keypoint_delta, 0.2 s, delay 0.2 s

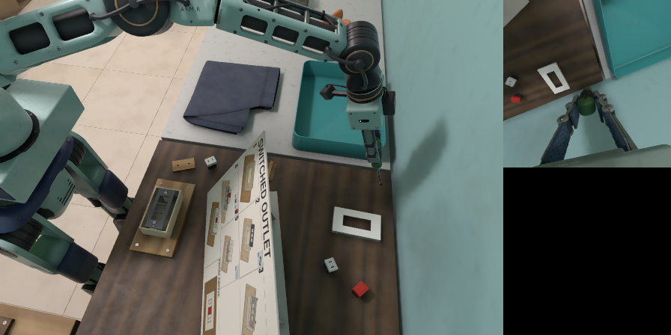R 278 610 458, 37 93 -4, 29 -7 96, 31. Base. Camera 1601, -1 83 55, 100 1 0

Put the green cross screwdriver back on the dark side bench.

R500519501503500509497501489 B500500500
